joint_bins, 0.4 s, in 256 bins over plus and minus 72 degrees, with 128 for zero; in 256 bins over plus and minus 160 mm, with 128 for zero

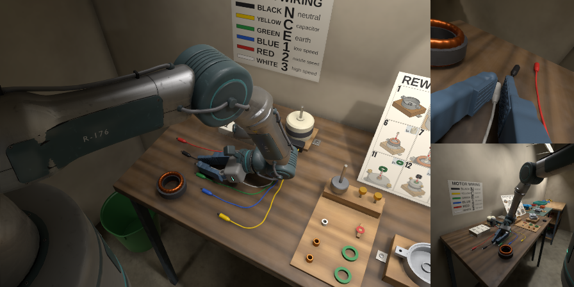R joints 14 93 64 52 84 16, 529 75 838, -31 89 -34, 94 35 6, 9. Torso joints 384. Camera 126 -402 1557, 48 50 -72, 65 -75 -8

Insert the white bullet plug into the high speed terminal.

128 124 133 128 126 127 0 128
